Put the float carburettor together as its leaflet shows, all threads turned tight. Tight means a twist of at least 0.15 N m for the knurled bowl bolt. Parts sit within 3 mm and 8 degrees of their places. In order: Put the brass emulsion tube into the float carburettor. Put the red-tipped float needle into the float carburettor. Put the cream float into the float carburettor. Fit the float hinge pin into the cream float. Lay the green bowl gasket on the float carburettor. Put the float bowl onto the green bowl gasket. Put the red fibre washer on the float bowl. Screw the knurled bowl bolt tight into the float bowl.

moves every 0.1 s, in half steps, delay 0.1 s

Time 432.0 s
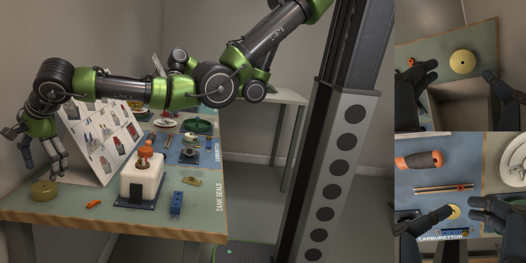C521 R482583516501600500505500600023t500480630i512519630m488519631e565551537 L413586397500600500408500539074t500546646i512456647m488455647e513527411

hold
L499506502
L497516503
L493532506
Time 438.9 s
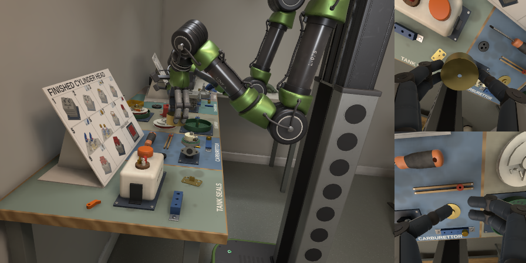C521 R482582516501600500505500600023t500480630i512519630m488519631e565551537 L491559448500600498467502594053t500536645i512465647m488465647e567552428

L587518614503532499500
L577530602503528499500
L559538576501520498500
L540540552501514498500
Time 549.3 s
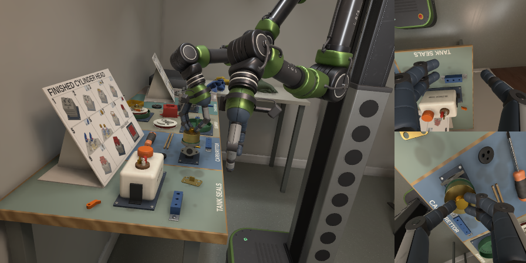C521 R503576470494600504411493546011t500486644i512514646m488514645e560504527 L525562386500600500478500403068t500543645i512458647m488458647e599525450

R501498503500580500500t500517492i500488495
R501498503498582499500
R502498505498578499500t500516493i500491496
R504498506498560499500
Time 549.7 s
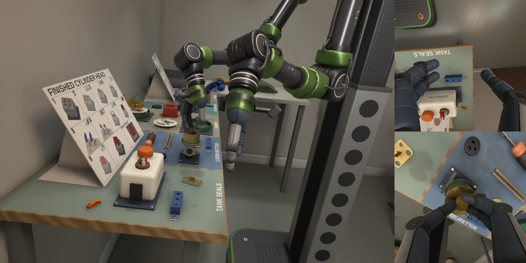C521 R502576469496600506441493580011t500486644i512510645m488516646e564508530 L525562385500600500478500403068t500543645i512458647m488458647e599525450

R506498507i500495498m500486494
hold
Rt500515494i500497499m500486495
hold
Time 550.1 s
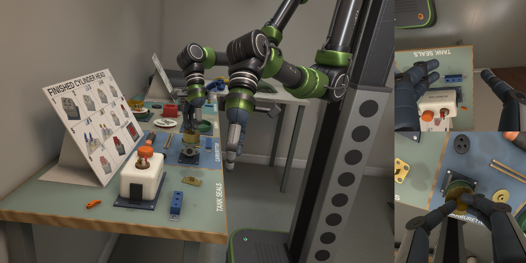C521 R502576469497600506458493590010t500486644i512509644m488516646e566511533 L525562386500600500478500403068t500543645i512458647m488458647e599525451

Rm500487495
Rt500511496i500497499m500490497
Rt500504499i500499500m500497499
Rt500499500i500501500m500501500
Rt500498500i500502500m500502500
Rt500498500i500503500m500503500
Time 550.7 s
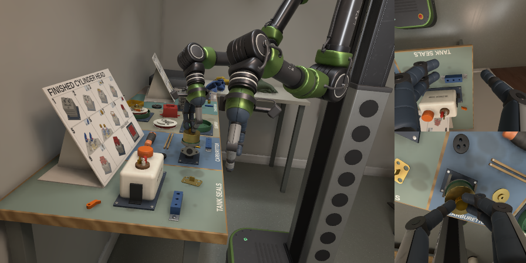C521 R502576469497600506459493591014t500484645i512512645m488517646e567511533 L525562386500600500478500403068t500543645i512458647m488458647e599525451

Rt500499499i500502500
Rm500501500
hold
Rt500496500i500506500m500503500
Rt500493501i500510501m500505500
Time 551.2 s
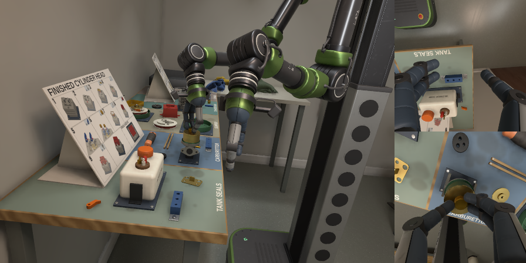C521 R503576470497600506459493591018t500482644i512515645m488519646e567511533 L525562386500600500478500403068t500543645i512458647m488458647e599525451

R504496501t500493501i500511501
Rt500496501i500506501
hold
hold
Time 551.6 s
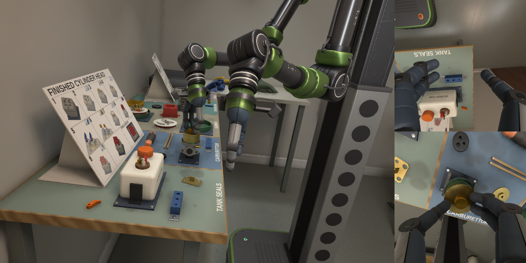C521 R503576470497600506459493591032t500475645i512524646m488524647e567511533 L525562386500600500478500403068t500543645i512458647m488458647e599525451

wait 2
R501490503t500498500i500501500m500502500
R503482503t500497500i500503500m500503500
R504466506m500503500
R509452510t500497500i500503500m500503500
R519440523
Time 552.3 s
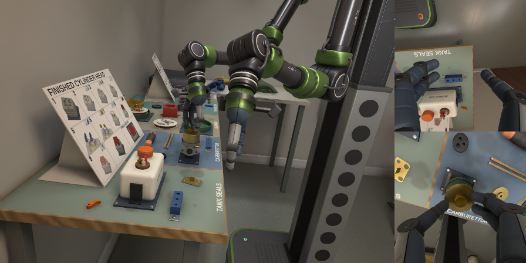C521 R503574470497600506459493591037t500472645i512527646m488526647e567511533 L525562386500600500478500403068t500543645i512458647m488458647e599525450

R529432535t500497500i500503500m500503500
R541428553
R550426563t500498500i500502500m500503500
R554428569
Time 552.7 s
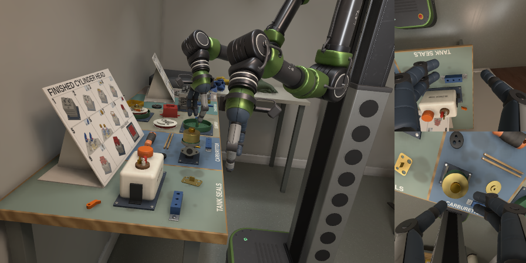C521 R505566473497600506459493591042t500470645i512529646m488529647e571514536 L525562386500600500478500403068t500543645i512458647m488458647e599525450

R553432567t500499500i500501500m500501500
R545444555
R535458542
R522474526
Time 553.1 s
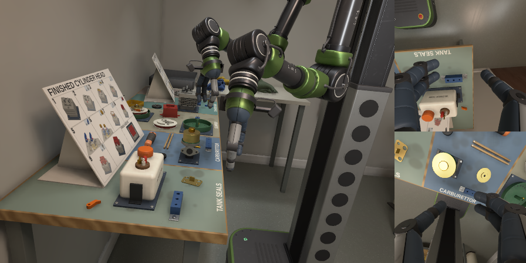C521 R514554483497600506459494591046t500468645i512531646m488531647e578518543 L525562386500600500478500403068t500543645i512458647m488458647e599525450

hold
hold
hold
hold
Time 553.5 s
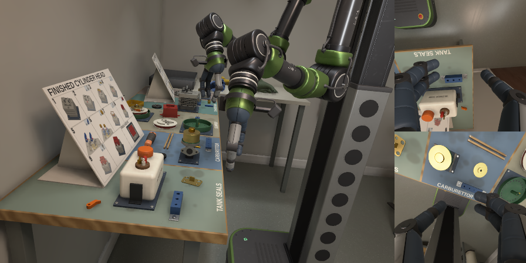C521 R516551486497600506459493591046t500468645i512531646m488531647e580519544 L525562386500600500478500403068t500543645i512458647m488458647e599525450

hold
hold
hold
hold
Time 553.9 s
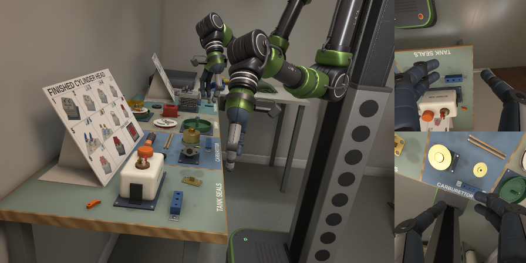C521 R516551486497600506459493591046t500468645i512531646m488531647e580519544 L525562386500600500478500403068t500543645i512458647m488458647e599525450

hold
hold
hold
hold
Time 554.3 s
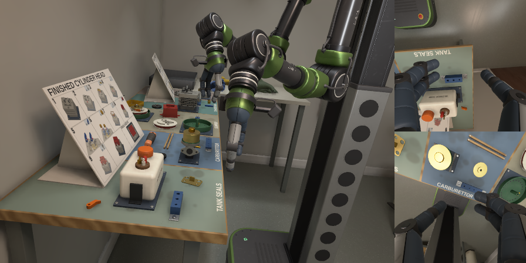C521 R516551486497600506459493591046t500468645i512531646m488531647e580519544 L525562386500600500478500403068t500543645i512458647m488458647e599525450

done
